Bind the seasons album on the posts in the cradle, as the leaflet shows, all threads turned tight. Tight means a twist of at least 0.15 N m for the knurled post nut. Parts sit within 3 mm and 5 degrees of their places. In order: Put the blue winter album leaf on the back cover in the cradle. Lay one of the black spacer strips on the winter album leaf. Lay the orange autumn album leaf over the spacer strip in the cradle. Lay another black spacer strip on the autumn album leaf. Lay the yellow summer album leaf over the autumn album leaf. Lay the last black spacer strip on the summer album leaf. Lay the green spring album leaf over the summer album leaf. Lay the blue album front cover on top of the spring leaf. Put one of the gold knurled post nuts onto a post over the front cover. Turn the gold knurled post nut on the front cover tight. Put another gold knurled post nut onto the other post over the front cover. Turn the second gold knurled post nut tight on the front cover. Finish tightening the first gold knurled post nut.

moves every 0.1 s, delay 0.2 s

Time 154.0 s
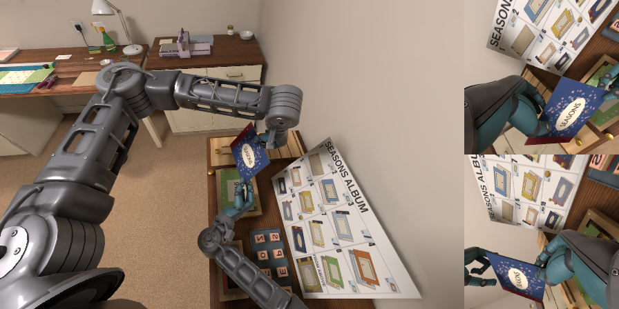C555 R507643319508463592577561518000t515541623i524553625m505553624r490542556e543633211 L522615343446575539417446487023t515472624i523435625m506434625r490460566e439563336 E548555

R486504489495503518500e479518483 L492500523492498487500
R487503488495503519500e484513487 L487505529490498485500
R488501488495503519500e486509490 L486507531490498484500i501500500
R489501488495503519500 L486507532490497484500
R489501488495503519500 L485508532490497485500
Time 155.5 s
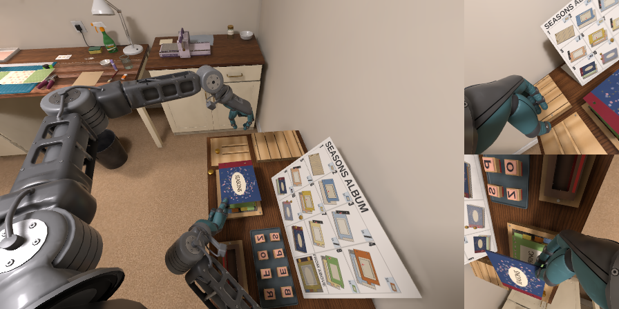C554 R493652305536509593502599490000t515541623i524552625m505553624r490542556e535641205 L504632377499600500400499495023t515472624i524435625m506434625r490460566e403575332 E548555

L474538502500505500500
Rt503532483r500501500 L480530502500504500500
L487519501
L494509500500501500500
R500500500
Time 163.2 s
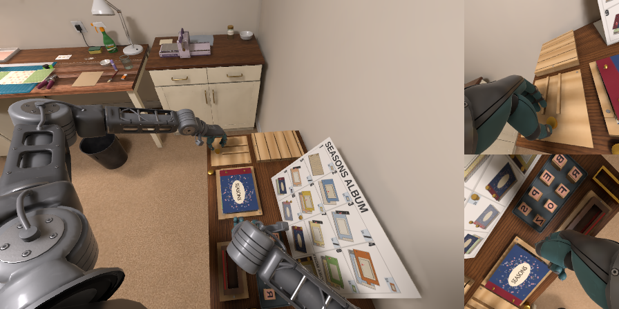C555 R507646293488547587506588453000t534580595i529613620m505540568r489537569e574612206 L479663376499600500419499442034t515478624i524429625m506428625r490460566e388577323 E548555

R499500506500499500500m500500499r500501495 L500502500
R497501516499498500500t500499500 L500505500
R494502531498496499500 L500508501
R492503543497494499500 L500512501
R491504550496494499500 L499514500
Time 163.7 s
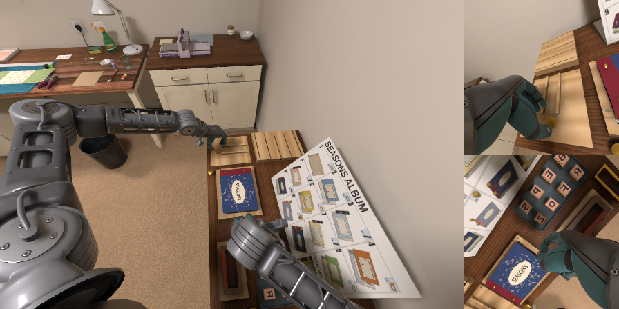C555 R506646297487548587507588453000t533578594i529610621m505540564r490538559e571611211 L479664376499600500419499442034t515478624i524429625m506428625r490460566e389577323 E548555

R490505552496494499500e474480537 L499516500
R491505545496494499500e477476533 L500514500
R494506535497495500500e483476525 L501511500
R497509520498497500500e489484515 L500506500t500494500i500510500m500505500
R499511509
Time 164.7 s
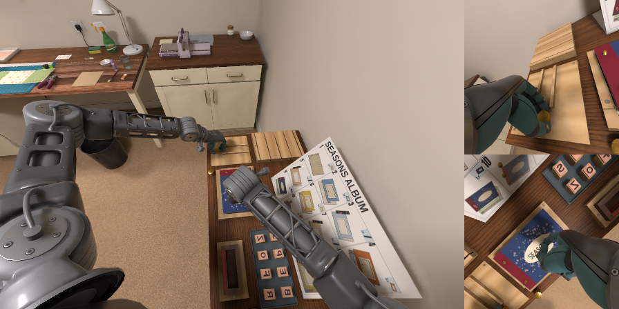C554 R502653327477555581515584447000t533578594i529610621m505540564r490537558e560600231 L481671378499600500419499441020t515471625i524437625m506436626r490460566e393578326 E548555

Ri500501500 Lt501491497i499504498m500503498r500500497
Ri500502500 L500498500t501489497i499505499m500504498
L500494500i499505499r500500497
Ri500505499 L501486500t501490497i499507498m500506498r500500497
L501477500i499507498
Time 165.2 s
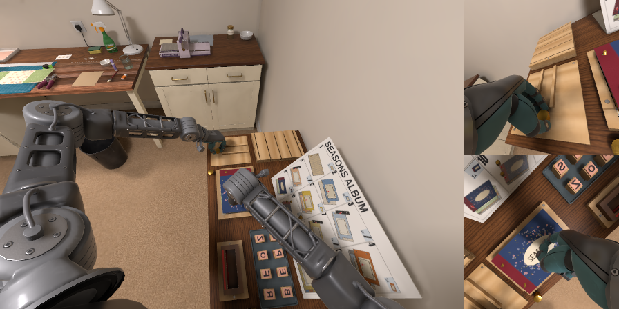C555 R500656324477555580515583447000t533578594i528606623m505540564r490537558e557601228 L479672376499600500419499442017t515469624i524437625m506436625r490460563e391579324 E548555

L504471495500502500500r500500497
Ri501507497 L511471489500506500500
Ri501508497 L520478480500510500500t501489497m499505498r500499497
Ri501508496 L529488472500514500500
Ri500507497 L535495466500517500500
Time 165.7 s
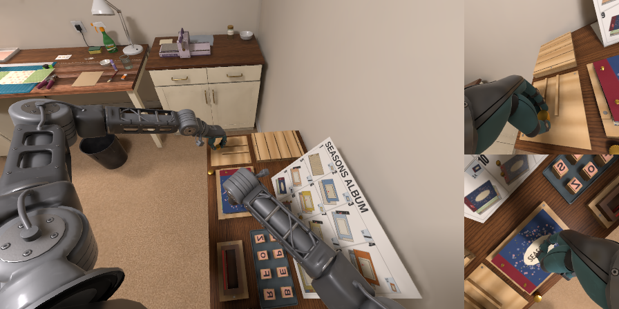C555 R500655325477555580515583447000t533578594i529606623m505540564r490537558e557601228 L482660373499600500416500446017t515470624i524439625m507437625r490460559e388576323 E548555

Ri500507497 L537499464500518500500r500499499
Ri501508497 L537500463499518500500e521504512
Ri501509497 L537501464499518500500
Ri501509496 L534501468500516499500r500499499
Ri501510496 L527505473500513499500
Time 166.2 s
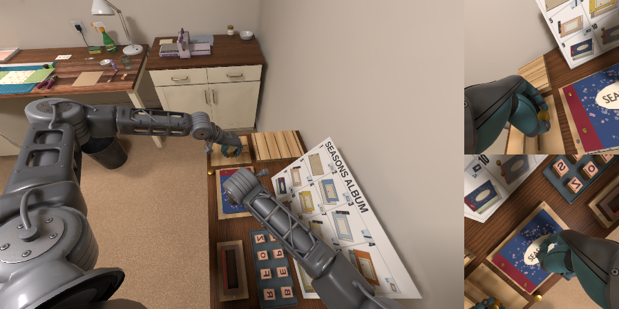C555 R500655325477555580515583447000t533578594i529607622m505540564r490537558e557601228 L500658356499600500404499473017t515470624i524439625m506437625r490458557e397579328 E548555

L518506481499509500500
L510507490499505500500
Ri501510496 L504506496
Ri501510496
Ri501511495 L499501499500500500500
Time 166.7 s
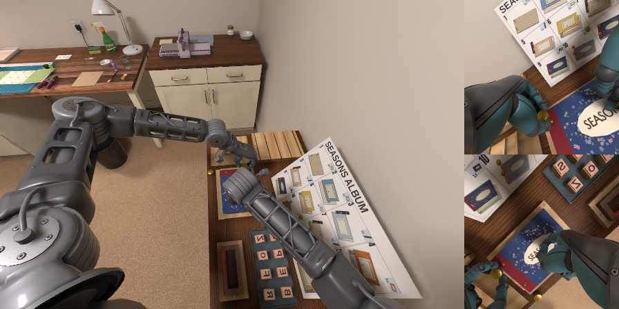C555 R500655325477555580515584447000t533578594i529608622m505540564r490537558e557601228 L511660347500600500401500490017t515470624i524439625m506437625r490457556e403581330 E548555

hold
hold
L500503500
L499505500501500500500
L499505499
Ri500511495 L499504499
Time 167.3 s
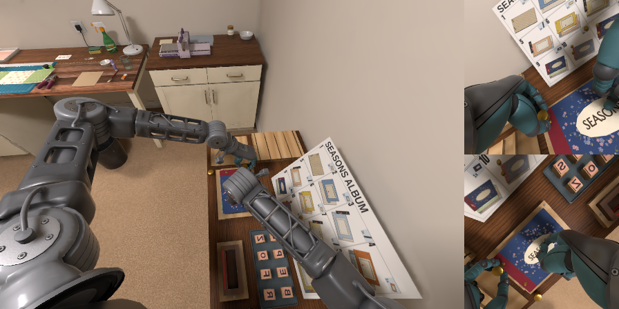C555 R500655325477555580515584447000t533578594i529609621m505540564r490537558e557601228 L510661347500600500401500490017t515470624i524439625m506437625r490457556e404582330 E548555

L500504499
L500504499
Ri501511496 L500504499
hold
L500502500
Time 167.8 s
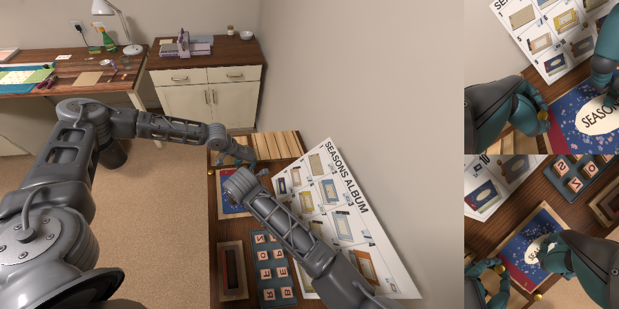C555 R500655325477555580515584447000t533578594i528609621m505540564r490537558e557601228 L510663346500600501401500490017t515470624i524439625m506437625r490457556e404582330 E548555

Ri501512495 Lt500489497m500504499
Ri501512494
Ri501511495
Ri500509495
Ri501513494 L500501500500506501500
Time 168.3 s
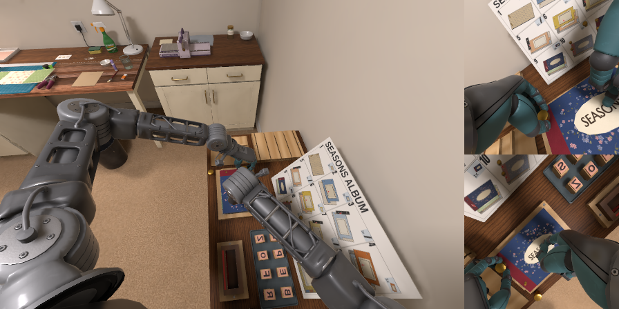C555 R500655325477555580515584447000t533578594i529609622m505540564r490537558e557601229 L510664347500600501401500490017t515470624i524439625m506438625r490457556e404582330 E548555

L499501500500517501500
Ri501513493 L500501500500526500500
Ri501514493 L500501500500530500500
L500501500500535500500
Ri501513494 L500501500500542500500
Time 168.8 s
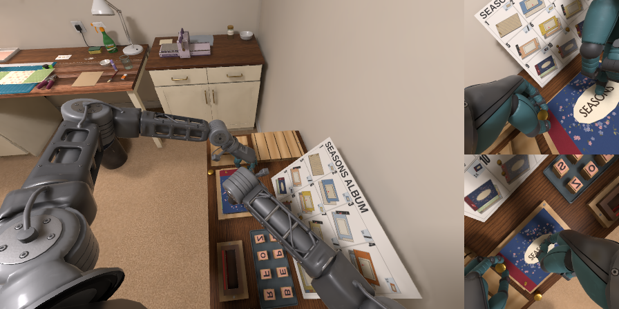C555 R500655325477555581515584447000t533578594i529609621m505540564r490537558e557601229 L510664347499600501402499520017t515470624i524438625m506438625r490457556e407584331 E548555

L499501500500548500500
L500501500500553500500
L500501500500557501500t498490497i499507498e552510506
L500501500500560501500
Ri501513494 L500501500500560501500
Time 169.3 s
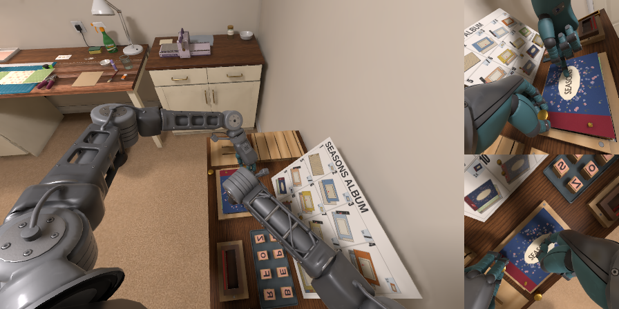C555 R500655325477555581515584447000t533578594i529610621m505540564r490537558e557601229 L510664347500600501449499586017t515469624i524438625m506437625r490457556e424590334 E548555

L500502500500560501500e556501498
L500502500500560501500
L500501499501561501500
Ri501513494 L500501499501555501500
L500501499500535501500
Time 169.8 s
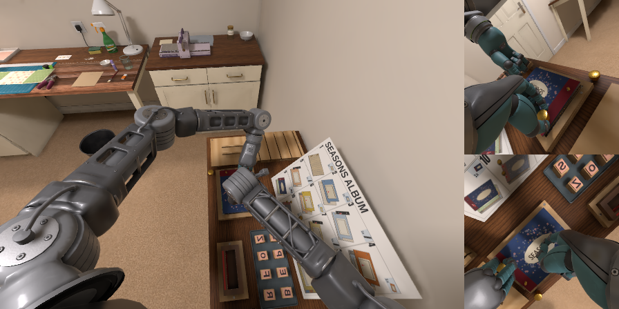C555 R500655325477555581515584447000t533578594i529610621m505540564r490537558e557601228 L510664347501600500549500587017t514469624i524439625m506437625r490457556e449590333 E548555

L500501499500514501500
hold
Lt501490497
hold
hold
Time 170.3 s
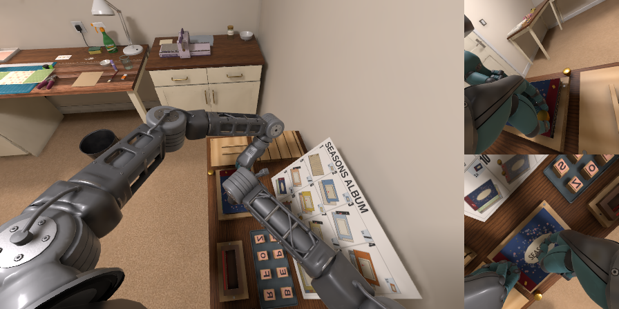C555 R500655325477555581515584447000t533578594i529610621m505540564r490537558e557601228 L510664347500600500573500568017t514470624i524439625m506437625r490457556e453590332 E548555

hold
L499502498e501497501
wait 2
Lt502490498
Lt501495499i499503499m500502499
Lt500501500i500499500m500499500
Lt500502500i500497500m500497500
Lt500503500i500496500m500496500
hold
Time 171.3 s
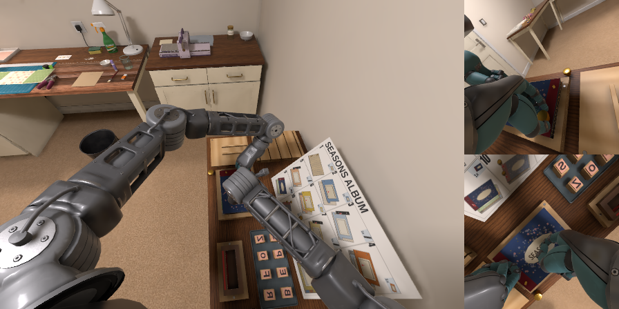C555 R500655325477555581515584447000t533578594i529610621m505540564r490537558e557601228 L510664347500600500573500568019t514471624i524439625m506437625r490457556e453589332 E548555

L500501499
L500500499500486500500i500498500r500501503
L501500499500464500500t501500500i500498500r500501505
Ri502512494 L500500500500446500500r500501505
L499500500500441500500r500501506e462502506
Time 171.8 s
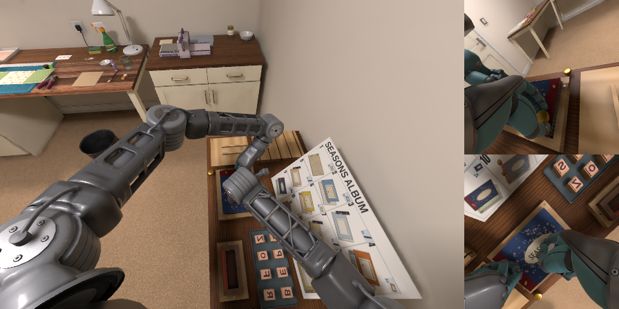C555 R500655325477555581515584447000t533578594i529610621m505540564r490537558e557601228 L510664347500600500564500577025t514474624i524434625m506433625r490458557e451590333 E548555

L499500499500440500500r500501505
L500499498500440500500r500501504
L499500498500440499500e443495500
L499500498500440499500
Ri501512494 L499500499500444499500
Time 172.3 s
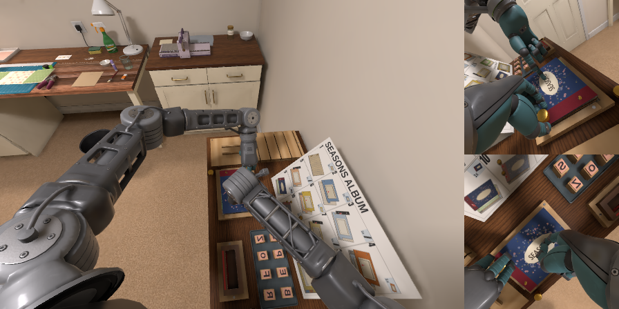C555 R500655325477555580515584447000t533578594i529610621m505540564r490537558e557601228 L510664347498600501468498595025t515474624i524433625m506433625r490460565e427590334 E548555

L500499498500449498500
L501500498500454498500t500496500i500504500m500504500e467486494
Ri501511495 L500500498500460499500
Ri501512495 L500500498499466499500i500504500m501504500
L500501498499469500500t501500500i499500500m501500500
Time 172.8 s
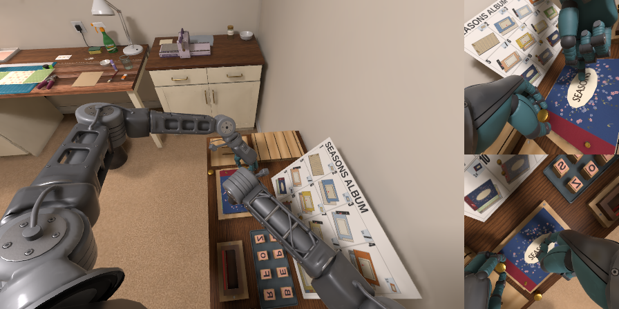C555 R500655325477555581515584447000t533578594i529610621m505540564r490537558e557601228 L510665347499600501406499533022t515472624i524435625m506435625r490460566e408584331 E548555

Ri501511496 L500501498500475500500t501495499i499501499m500501499r500500499
Ri501512495 L500500499500495500500t502491498i499503499m499504498r500500497
L500500499500516500500t501490497i500504499
Ri501513494 L500500500500528500500i500505499m500506498r500500497
Ri501513493 L500500500500532500500t500492498r500500497
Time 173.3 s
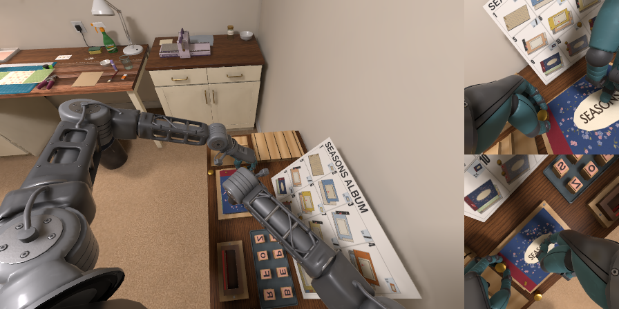C555 R500655325477555580515584447000t533578594i529609622m505540564r490537558e557601228 L510665346499600501400499501018t515469624i523436625m506436625r490460564e405583331 E548555

Ri500512494 L500500499499539500500t499493499m500504499
L500500499499545500500t499495499i499503499m500503499r500500497
Ri501513494 L500500499500551500500r500499497
L500501500500556500500t499493498i499503499m500504499
L501501500500559500500t499491497i500504499r500499498e556508505
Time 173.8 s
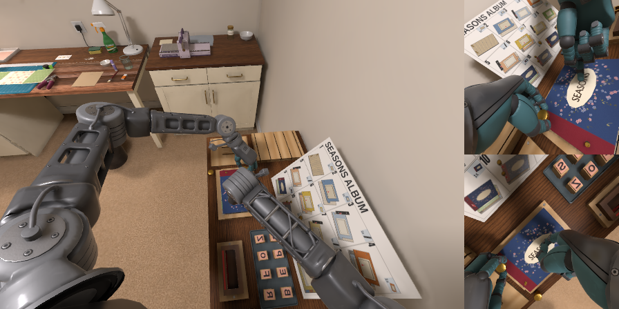C555 R500655325477555580515584447000t533578594i528610621m505540564r490537558e557601229 L510665346499600500421499562017t516469624i524437625m506437625r490460560e417589333 E548555

L501501500500560500500m500505498r500499498
L500501499501560500500
L500501499501560501500t498492498i499504499m500504498r500499499e550499496
Ri501512494 L500501500501560501500t499496499i499501499m500502499
L500501500501558501500t501500500i500499500m500499500r500501501
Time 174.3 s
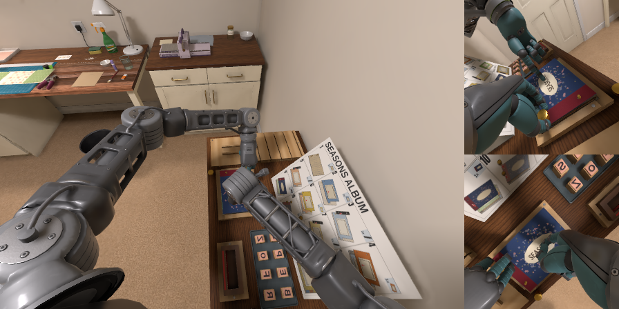C555 R500655325477555580515584447000t533578594i529610621m505540564r490537558e557601229 L510664347501600500512500599017t516469624i524438625m506437625r490458556e443591334 E548555

L500501499501527501500t500502500i500497500m500497500r500501501
L500501499501483501500t500502500e493499502
L498501500501451501500
L498500500500441500500
L499500499500440500500i500499500m500499500r500500502e450500504
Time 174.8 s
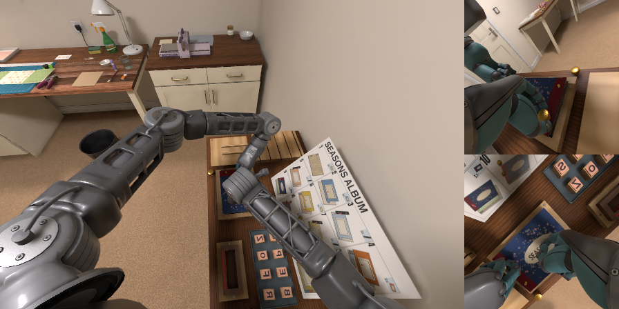C555 R500655325477555580515584447000t533578594i528610621m505540564r490537558e557601229 L510665347500600500547500588022t516472624i524435625m506434625r490459557e447591333 E548555

L499501499500440500500t499501500r500501505
L499500499500439500500
L499500499500439499500r500501504e441490496
L499500499500443499500t499501500r500500503
L499500499500449499500i500499500r500500503
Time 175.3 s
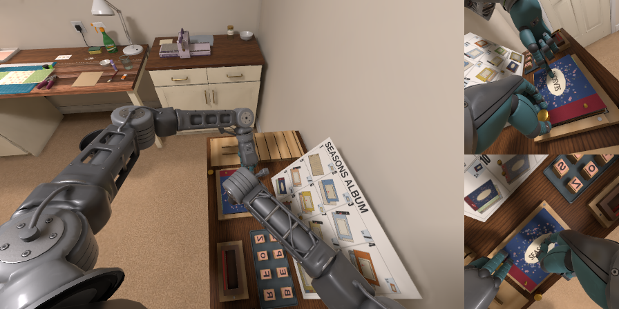C555 R500655325477555580515584447000t533578594i529610621m505540564r490537558e557601228 L510664346499600500447499585024t516472624i524434625m506433625r490460562e421590334 E548555

Ri501511494 L500501498500454499500t500496501i500503501m500504501r500500503
L500501498500460499500
L500501498500465499500t500496500i500504500m500504500
Ri501512495 L500500498500468500500t500497499
Ri501513495 L500499498500478500500t501493498i499503499m500503498r500500499
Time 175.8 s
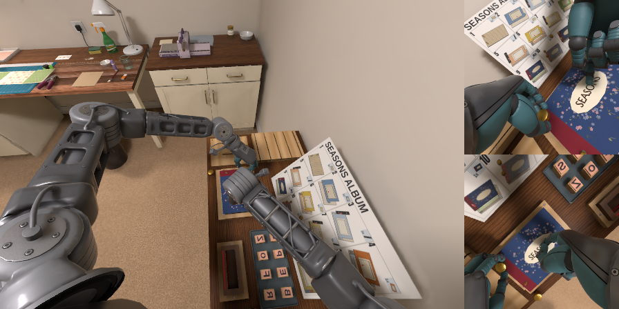C555 R500655325477555580515584447000t533578594i529610620m505540564r490537558e557601228 L510665347499600500402499520020t515471625i524436626m506436626r490460566e406585331 E548555

L500500499500500500500t502488497i499504499m500505498r500500497
Ri501511495 L500500500500520500500t502490497e508500503
L500500500500530500500t501492498r500500497
L500500499499535500500t500492498i499505499r500500497
L500500499499541500500
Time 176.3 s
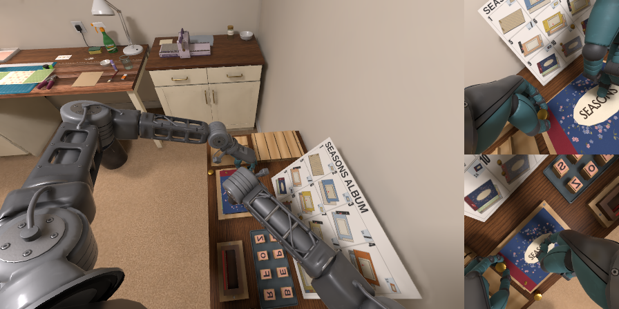C554 R502654327477555580515584447000t533578594i529610621m505540564r490537558e559600231 L512664349499600501401499513017t516469624i524436626m506437625r490460563e409583333 E548555

L500500499500547500500r500500497
L500501499500553500500t499490497i500505498m500505498r500499497
L500501499500557500500t499489497
L500501499500559500500r500499498e555507504
L500500499500560500500m500505498r500499498
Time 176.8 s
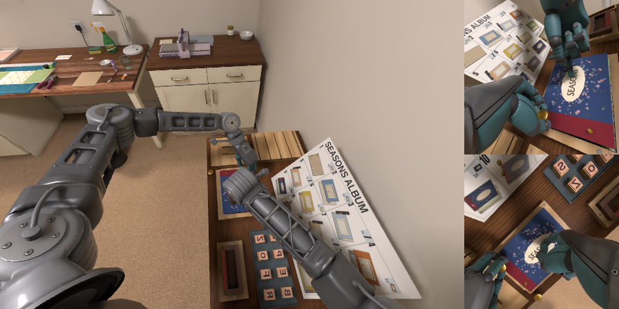C555 R500655325477555580515584447000t533578594i529610621m505540564r490537558e557601229 L510665347499600500440499580017t516469624i524437625m506437625r490459558e424591334 E548555

L500500500500560501500
L500501500501560501500t500491497i499503499m500504498e550498496
L500501500501560501500t500497500i500501500m500501500r500500501
L499500500501553501500t500501500i500499500m500499500
L499501499501514501500t500504500i500497500m500497500
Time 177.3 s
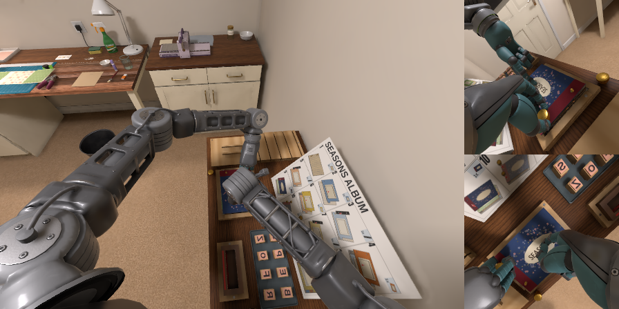C555 R500655325477555580515584447000t533578594i529610621m505540564r490537558e557601229 L510665347500600500538500593017t516469624i524437625m506437625r490458556e449591333 E548555

L499501500501471501500i500497500m500496500e484501502
L497501501500445500500m500497500
L499500500500440500500t500502500r500501501
L499501498500440500500r500502505e449499504
L500500498500440500500r500501506
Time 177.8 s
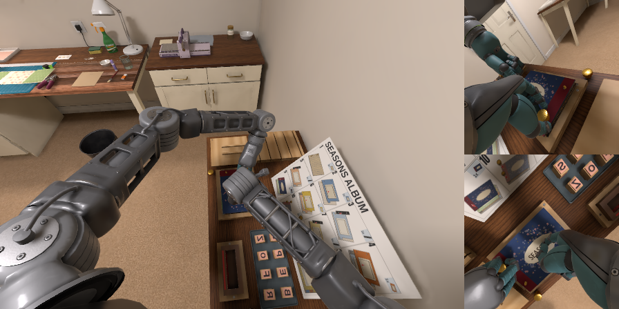C555 R500655325477555580515584447000t533578594i529610621m505540564r490537558e557601228 L510664347500600500521500598025t516473624i524433625m506433625r490458557e441592334 E548555

L499500499500440499500t499500500r500501506
L499500499500440499500r500500504
L500500498500445499500e452487494
L500499498500450499500
L501500499500456499500t500495500i500505500m500505500r500500501
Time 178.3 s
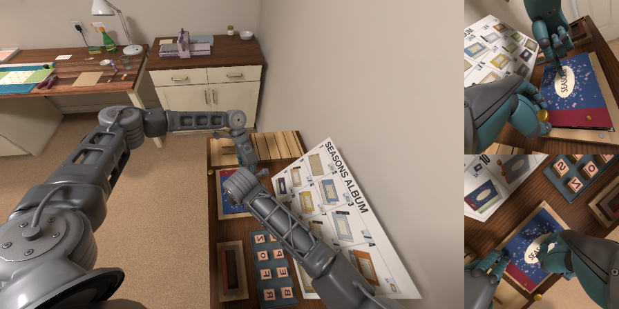C555 R500655325477555580515584447000t533578594i529610621m505540564r490537558e557601228 L510665347499600501427498569026t515474624i524433625m506433625r490460565e415589333 E548555

L500501498500462499500
L500500498500466499500t500498500i500502500m500502500
L500500498500468499500t501496499i499501499m500501499r500500499
L500500499499484499500t502491498i499503499m500503498r500500497
Ri500511496 L500500499499508500500t502489497i499505499m500505498
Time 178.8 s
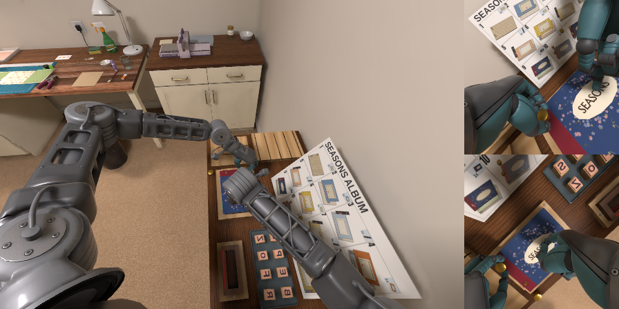C555 R500655325477555580515584447000t533578594i529610621m505540564r490537558e557601229 L510665346499600501400499505020t514471625i524436625m506436626r490460566e405584330 E548555

L500500500500525500500r500500497
L501500500500531500500t500490497i499506498m500506498r500500497
Ri501512494 L500500500500537500500
L500500499500544500500r500500497
Ri501511494 L500500499500550500500t499490497i499505499m500504499r500499497
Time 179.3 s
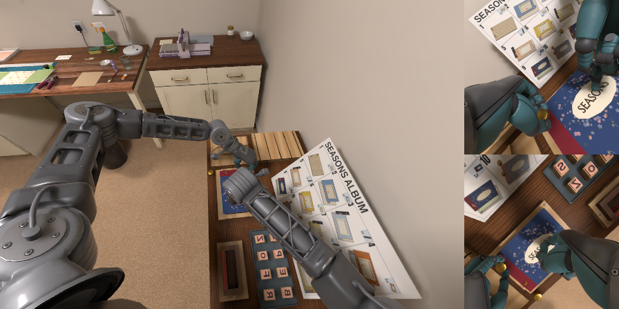C555 R500655325477555580515584447000t533578594i529609623m505540564r490537558e557601229 L510665346499600500404499528017t516469624i524437625m506437625r490460561e409586331 E548555

Ri501513494 L500500500500555500500e545509507
Ri501514493 L501500500500559500500
Ri501513494 L501500500500560500500t499490497r500499498
L500501499500560501500
L500501499501560501500e553499497
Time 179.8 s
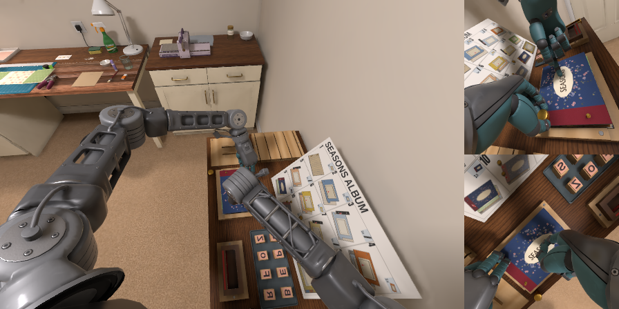C555 R500655325477555580515584447000t533578594i529610622m505540564r490537558e557601229 L510665347500600500465500594017t516469624i524437625m506437625r490459558e432592334 E548555

Ri501511494 L500501500501560501500t499494498i500503499m500503499
Ri501512493 L500501500501560501500t500499500i500499500m500499500r500500501
L500501500501550501500t500502500i500498500m500498500e526494496
Ri501513493 L500500500501528501500t500503500i500496500m500496500
Ri501512493
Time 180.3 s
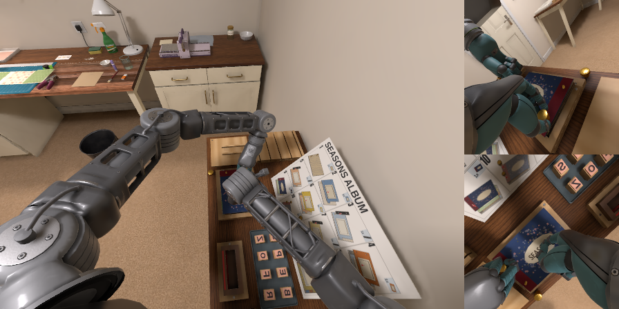C555 R500655325477555580515583447000t533578594i529610622m505540564r490537558e557601229 L510665347500600499562500578019t516470624i524437625m506436625r490458557e452591332 E548555

L499501500t500501500
Ri501511494 Lt500501500i500499500r500501504
Ri501510496 L500501499500498500500r500501505
Ri501511496 L499501499500479500500r500501506
L499501499500457500500r500501505
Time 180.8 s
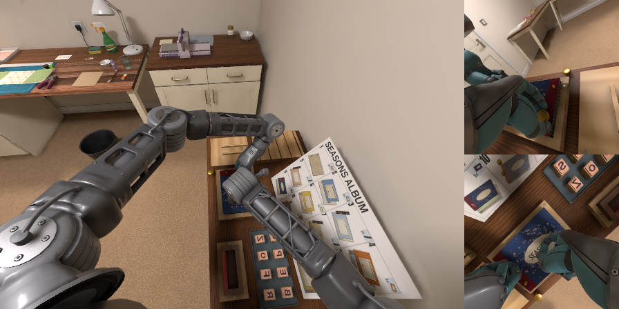C555 R500655325477555581515584447000t533578594i529610620m505540564r490537558e557601228 L510664347499600500573500568025t516473624i524433625m506433625r490459559e453590332 E548555

L498501500500444500500t499501500e466504505
Ri501510496 L499500499500441500500
L500500499500440500500r500500501
L499500498500440499500e444497502
L499500499500440499500
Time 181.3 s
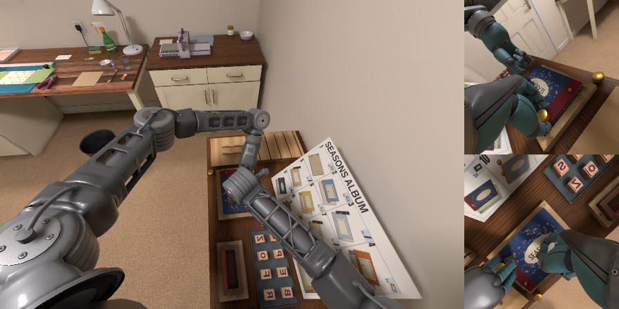C555 R500655325477555580515584447000t533578594i529610621m505540564r490537558e557601228 L510665347499600501503499600026t515474624i524433625m506433625r490460565e437592334 E548555

L499499499500441499500
L500500498500445499500
L500500498500450499500e461487494
L500500498500455499500t500496500i500504500m500505500
Ri501510496 L500500499500461499500
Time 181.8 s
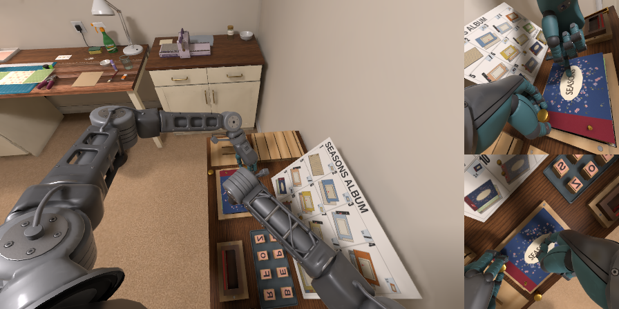C555 R500655325477555580515584447000t533578594i529610621m505540564r490537558e557601228 L510665346499600501417499556026t515474624i524433625m506433625r490460566e412588332 E548555

L500500498500466499500t500496500i500505500
L500501498500469500500t500496500i499500500m501500500
Ri501511496 Lt501496499i499502499m500502499
L500500499499505500500t502489497i499505498m500506497r500500497
L500500500500523500500t503484495i499508498m499510496
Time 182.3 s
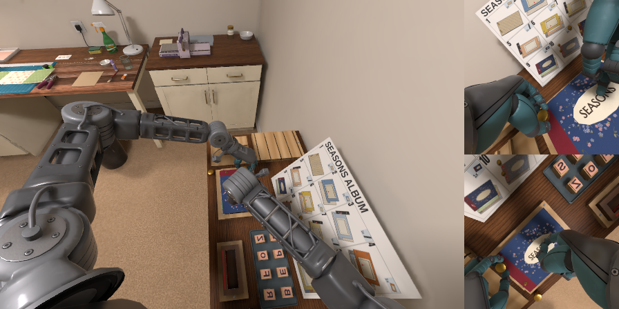C555 R500655325477555580515584447000t533578594i529609621m505540564r490537558e557601229 L510665346499600501400499497019t514470624i524436625m506436626r490460566e404584330 E548555

Ri501513494 L500500500500531500500t502488496i499506498m500508497r500500497
Ri501512494 L500500499500536500500t501488496i499507498r500500497
Ri501511494 L500500499499543500500t500487496r500500497
Ri501512493 L500500499499550500500t500486496m500507497
L500500499500555500500t500485495i499508498m500508497r500500497e545511507
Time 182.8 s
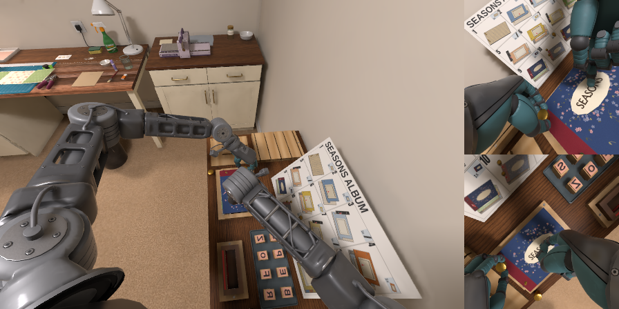C555 R500655325477555580515584447000t533578594i529610623m505540564r490537558e557601229 L510665347499600501409499541017t516469624i523437625m506437625r490460562e412588332 E548555

L500500499500559500500t500483494m499509496
Ri501513492 L500500500500560500500r500499497
Ri501513492 L500501500500560500500e556503500
Ri501513492 L500501500501560500500i499508497
Ri501513491 L500500500501560501500t500490497i499505498m500505498
